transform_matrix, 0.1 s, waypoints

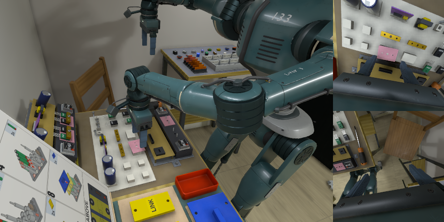R 333 -395 217, 0 0 -100, 0 -100 0, 110. L 472 -23 52, -1 0 -100, 7 -100 0, 66. Base. Camera 609 520 534, -32 -76 -56, -94 35 6
right matrix: 1.000 0.000 0.000 0.333 0.000 -1.000 0.000 -0.395 0.000 0.000 -1.000 0.217; gripper: 0.110
left matrix: 0.997 0.072 -0.008 0.472 0.072 -0.997 -0.002 -0.023 -0.009 0.001 -1.000 0.052; gripper: 0.066
base: 0.000 0.000 0.000

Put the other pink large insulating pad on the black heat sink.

left matrix: 0.997 0.076 -0.006 0.482 0.076 -0.997 -0.001 -0.016 -0.006 0.001 -1.000 0.042
